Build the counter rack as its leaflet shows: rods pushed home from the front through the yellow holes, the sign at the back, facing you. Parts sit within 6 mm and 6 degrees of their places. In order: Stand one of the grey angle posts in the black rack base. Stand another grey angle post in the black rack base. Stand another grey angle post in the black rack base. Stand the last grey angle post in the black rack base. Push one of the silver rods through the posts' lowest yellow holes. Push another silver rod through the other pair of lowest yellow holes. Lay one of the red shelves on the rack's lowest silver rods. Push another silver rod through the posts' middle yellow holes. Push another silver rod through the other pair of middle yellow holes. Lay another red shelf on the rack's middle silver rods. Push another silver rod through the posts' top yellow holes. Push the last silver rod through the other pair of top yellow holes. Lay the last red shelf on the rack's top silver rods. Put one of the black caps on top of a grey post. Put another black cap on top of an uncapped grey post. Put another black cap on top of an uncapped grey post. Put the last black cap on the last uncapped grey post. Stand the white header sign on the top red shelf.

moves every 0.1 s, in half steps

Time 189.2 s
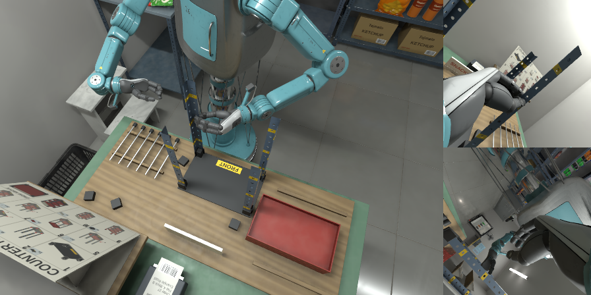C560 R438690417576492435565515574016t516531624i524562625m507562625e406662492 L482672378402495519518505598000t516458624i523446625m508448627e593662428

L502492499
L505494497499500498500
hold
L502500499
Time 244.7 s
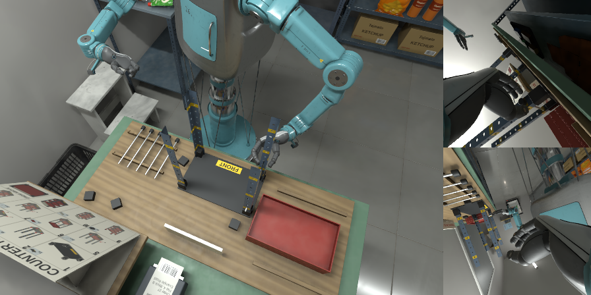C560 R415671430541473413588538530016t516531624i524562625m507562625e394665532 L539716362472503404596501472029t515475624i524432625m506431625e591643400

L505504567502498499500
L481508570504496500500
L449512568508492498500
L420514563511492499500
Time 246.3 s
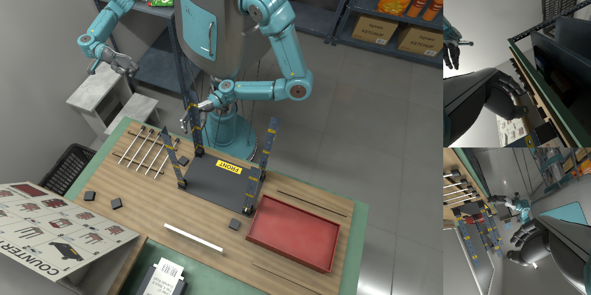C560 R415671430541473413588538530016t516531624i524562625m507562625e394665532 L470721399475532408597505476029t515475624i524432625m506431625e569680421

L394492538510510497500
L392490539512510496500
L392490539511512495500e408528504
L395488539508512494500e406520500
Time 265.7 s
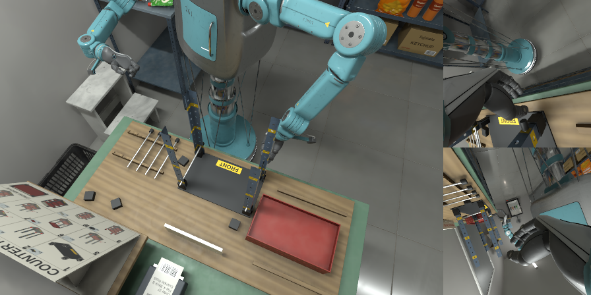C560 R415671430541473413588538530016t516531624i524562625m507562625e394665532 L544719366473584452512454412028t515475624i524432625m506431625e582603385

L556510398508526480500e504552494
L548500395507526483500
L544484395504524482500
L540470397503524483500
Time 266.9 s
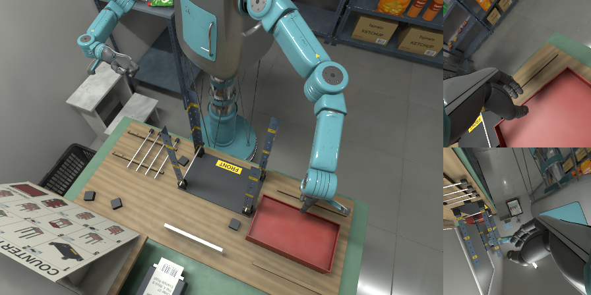C560 R415671430541473413588538530016t516531624i524562625m507562625e394665532 L565706318484594468463465414028t515475624i524432625m506431625e571636379

L499512498
hold
L500502500
hold
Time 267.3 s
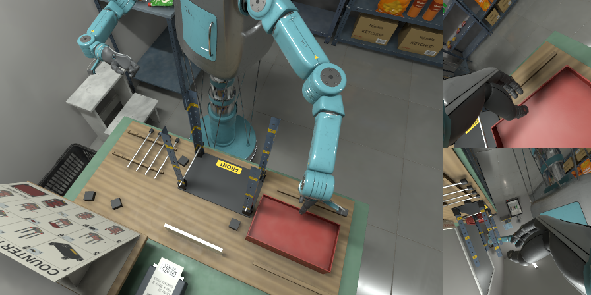C560 R415671430541473413588538530016t516531624i524562625m507562625e394665532 L565708318485594468462465414028t515475624i524432625m506431625e571637379

hold
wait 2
Lt500496500i500504500m500504500
Lt500495500i500505500m500505500
Lm500505500
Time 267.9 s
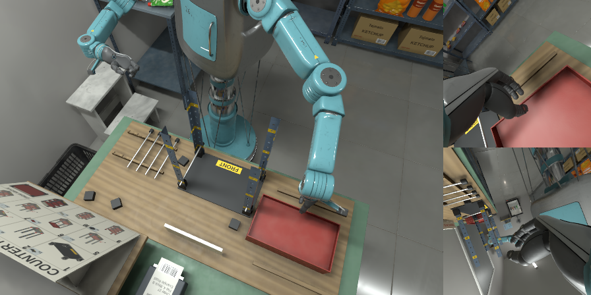C560 R415671430541473413588538530016t516531624i524562625m507562625e394665532 L565709318485593468462464414021t515471624i524436625m506435625e571637379

Lt500499500i499501500m500501500
Lt501492498i499504499m500504499
Lt500498500i500501500m500501500
Lt500494499i500504499m500503499
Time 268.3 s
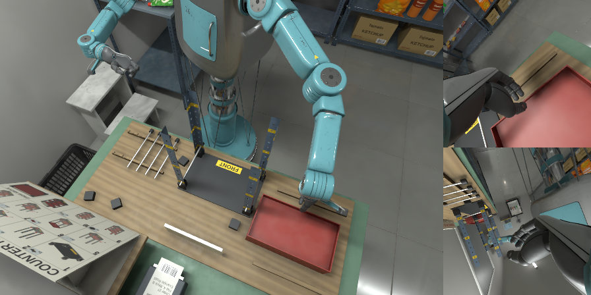C560 R415671430541473413588538530016t516531624i524562625m507562625e394665532 L565709318485593468462464414012t515466624i524440625m506439625e571637379

Lt499503501i500499500m500499500
hold
Lt500503501m500499501
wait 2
L500504500
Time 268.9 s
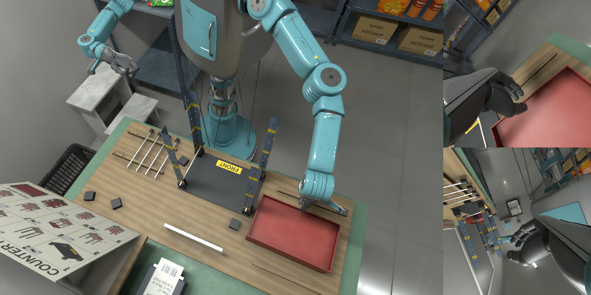C560 R415671430541473413588538530016t516531624i524562625m507562625e394665532 L565709318485593468462464414016t515469625i523438625m506437626e571637379

L500512500
L500526500
L500536500
L500534500
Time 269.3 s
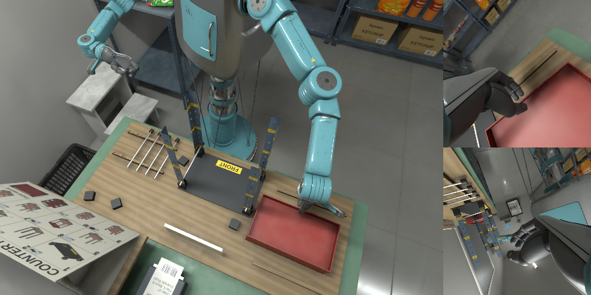C560 R415671430541473413588538530016t516531624i524562625m507562625e394665532 L565714318485593468462464414016t515469625i523438625m506438626e569639379

L500526500
L500514500
L500506500
hold
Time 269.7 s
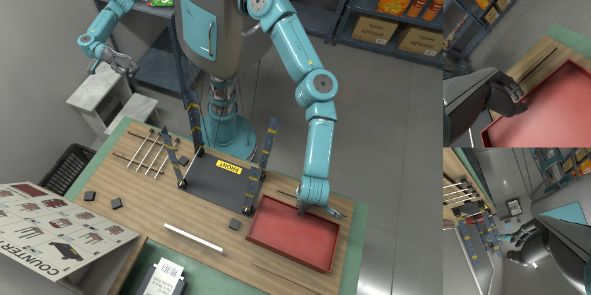C560 R415671430541473413588538530016t516531624i524562625m507562625e394665532 L565717318485593468462464414016t515469625i523438625m506438626e567641379

hold
Lt500498500m500502500
Lt500494500i500504501m500505500
Lm500505500
Lt500494500i500505500m500506500
Lt500495500i500507500m500506500
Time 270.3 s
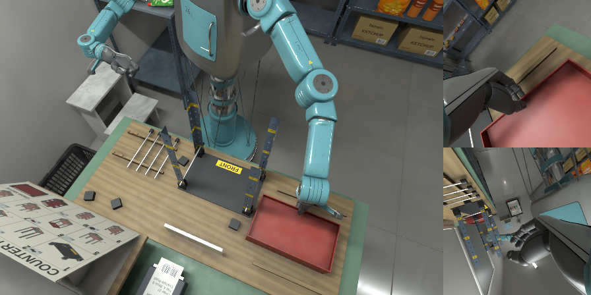C560 R415671430541473413588538530016t516531624i524562625m507562625e394665532 L565717318485593468462464414006t515463625i524442626m506443626e567641379

Lt500495500i500506500m500506500
Lt500500499i500506499m500500499
Lt501491497i499504498m500504497
Lt502481492i498507496m499509495
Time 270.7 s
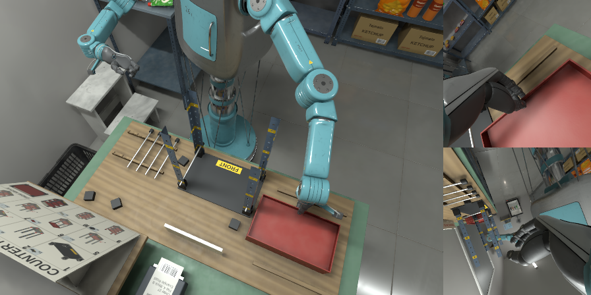C560 R415671430541473413588538530016t516531624i524562625m507562625e394665532 L565717318485593468462465414002t515462625i524446626m506445625e567641379

Lt503473488i497511495m499512494
Li497512495m499512494
hold
hold
Lt504475489
hold
hold
hold
Lt503475489
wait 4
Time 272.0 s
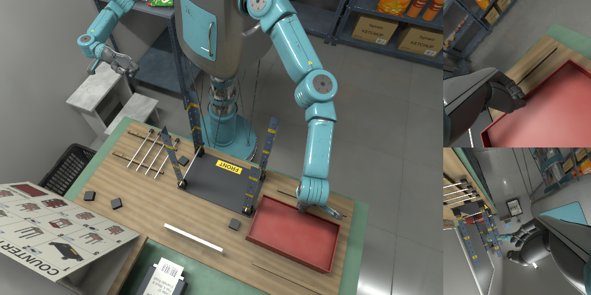C560 R415671430541473413588538530016t516531624i524562625m507562625e394665532 L565717318486594468462465414000t516460624i523447625m507446625e566641379

L500490500496500500500
L500476500494500501500
L503458501491500504500
L502446499489498505500
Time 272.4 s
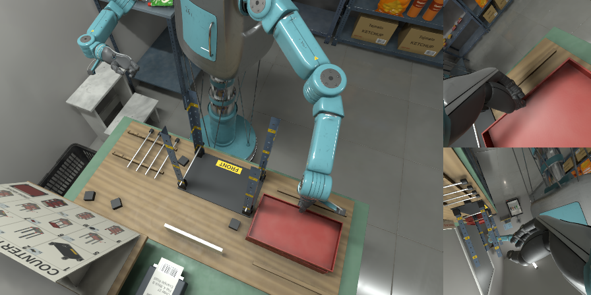C560 R415671429542473413588538530016t516531624i524562625m507562625e394665532 L566711318485592464463461416000t516461624i523447625m507445625e571638380

L503436501487498506500
L504424503488496504500
L504410509490486498500
L503402514493476495500
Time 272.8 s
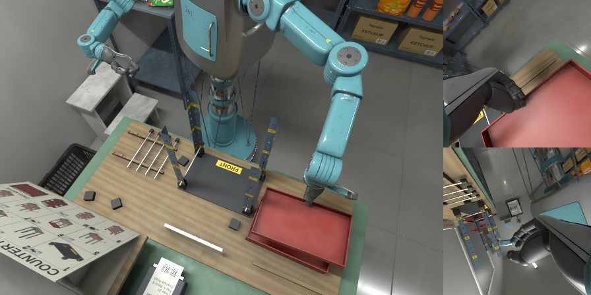C560 R415671430542473413588538530016t516531624i524562625m507562625e394665532 L567695319488589457469455416000t516461624i523447625m508445625e580623383

L502404526495470494500
L500412536497466495500
L502426544498464496500
L503440550498462501500e513422530
